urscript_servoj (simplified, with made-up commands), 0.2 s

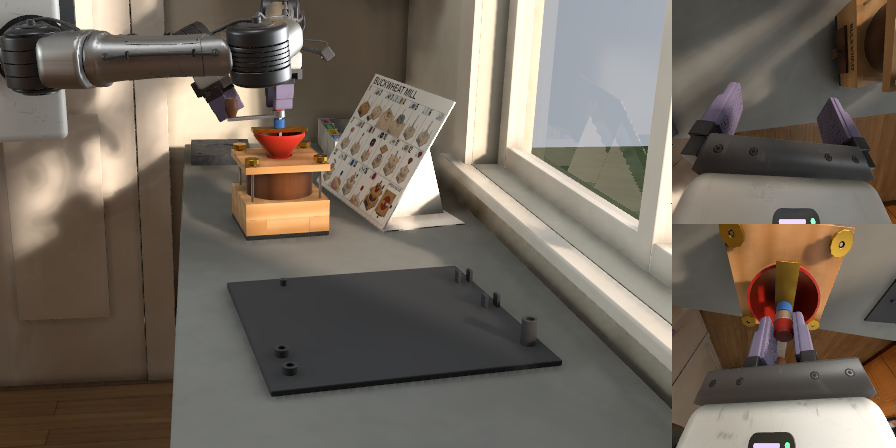R joints 93 31 -84 103 95 -97 62, 502 -101 261, -1 0 -100, 18 -98 0, 22. L joints 67 51 -66 131 60 -83 49, 466 166 200, 44 -22 -87, -44 -90 1, 94. Torso joints 354. Base. Camera -18 -1810 563, 34 89 -30, 94 -35 2
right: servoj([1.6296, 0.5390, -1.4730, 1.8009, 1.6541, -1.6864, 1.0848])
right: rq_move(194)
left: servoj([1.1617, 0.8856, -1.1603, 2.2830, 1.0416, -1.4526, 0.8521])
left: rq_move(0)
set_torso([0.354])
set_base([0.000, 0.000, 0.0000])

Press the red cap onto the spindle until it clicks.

right: servoj([1.6259, 0.5372, -1.4745, 1.7951, 1.6512, -1.6849, 1.0803])
right: rq_move(255)
